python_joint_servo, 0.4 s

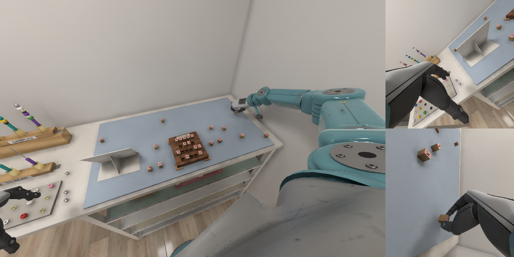R joints 63 76 -84 59 137 -24 -98, 510 -647 50, 32 -42 -85, 80 59 0, 5, tips 16 32 124, 16 60 125, 7 44 69. L joints -37 122 25 135 48 -42 80, 427 256 161, 0 0 -100, -98 20 0, 96, tips 15 12 123, 21 -106 124, 4 -106 125. Torso joints 334. Base. Head -35 45. Camera 126 -47 552, 58 -41 -71, -57 -82 0
right.servo_j([1.107, 1.329, -1.462, 1.028, 2.395, -0.417, -1.708])
right.gripper.move(0.005)
right.move_thumb(0.016, 0.032, 0.124)
right.move_index(0.016, 0.060, 0.125)
right.move_middle(0.007, 0.044, 0.069)
left.servo_j([-0.642, 2.136, 0.441, 2.348, 0.843, -0.738, 1.398])
left.gripper.move(0.096)
left.move_thumb(0.015, 0.012, 0.123)
left.move_index(0.021, -0.106, 0.124)
left.move_middle(0.004, -0.106, 0.125)
torso.move(0.334)
base.move(0.000, 0.000, 0.000)
head.move(-0.611, 0.785)

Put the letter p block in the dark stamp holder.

right.servo_j([1.352, 1.398, -1.773, 1.311, 1.762, -0.228, -0.927])
right.gripper.move(0.000)
right.move_thumb(0.017, 0.046, 0.119)
right.move_index(0.018, 0.046, 0.120)
right.move_middle(0.007, 0.044, 0.064)
head.move(-0.609, 0.785)
